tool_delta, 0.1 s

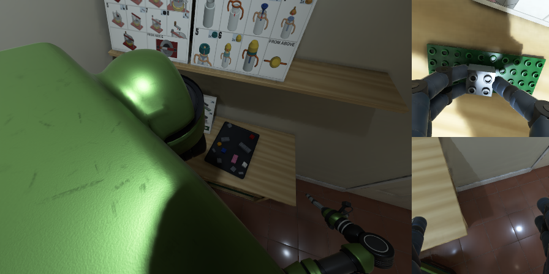R 587 751 58, 43 76 49, 83 -13 -54, 126, tips 0 -75 146, 12 74 147, -12 74 147. L -239 915 592, 0 100 0, 99 0 -11, 25, tips 0 21 144, 12 -21 146, -12 -22 146. Base. Head 58 59. Camera 1805, 0 86 51, 100 0 0

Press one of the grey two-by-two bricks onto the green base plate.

R500500500500500500500 L500504501500499503485t500479492i500520493m500518494 B500500500
